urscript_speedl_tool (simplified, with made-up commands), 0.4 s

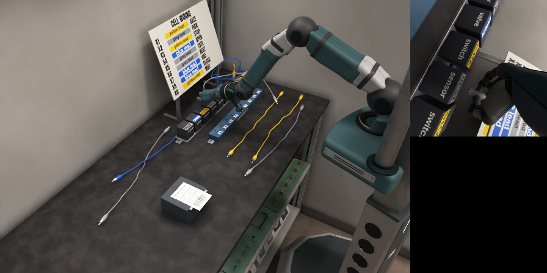R -7 933 1436, -25 45 85, -96 0 -28, 2, tips 18 34 106, 20 56 108, 7 45 62. Base. Camera 1027, 0 63 77, 100 0 0

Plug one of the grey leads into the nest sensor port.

speedl(in_tool([0.017, -0.001, 0.007, 0.00, 0.00, 0.00]), a=5)
rq_move(255)
set_thumb([0.000, 0.000, 0.000])
set_index([0.000, 0.000, 0.000])
set_middle([0.000, 0.000, 0.003])
set_base([0.000, 0.000, 0.000])
